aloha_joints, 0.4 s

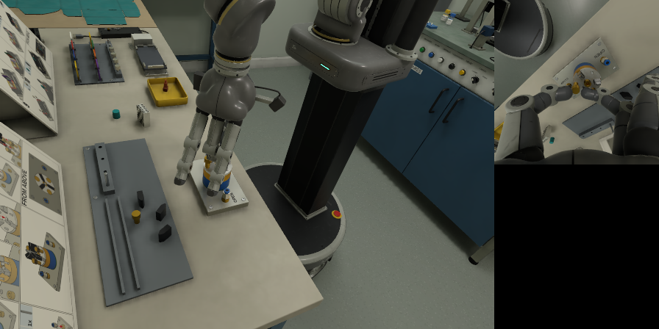R joints -7 31 18 108 -27 51 -18, 543 193 937, 0 0 -100, 79 61 0, 13, tips 0 -19 158, 30 120 161, 0 17 161, -30 123 159. Torso joints 775. Base. Camera 841 601 1357, -51 -55 -66, -81 56 16
[-0.120, 0.538, 0.319, 1.882, -0.465, 0.884, -0.321, 0.09, 0.000, -0.019, 0.158, 0.030, 0.120, 0.161, 0.000, 0.017, 0.161, -0.030, 0.123, 0.159, 0.775, 0.000, 0.000, 0.000]

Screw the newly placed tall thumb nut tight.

[0.024, 0.570, 0.503, 1.884, -0.617, 0.912, -1.092, 0.09, 0.000, -0.019, 0.158, 0.030, 0.123, 0.158, 0.000, 0.017, 0.160, -0.030, 0.126, 0.156, 0.775, 0.000, 0.000, 0.000]
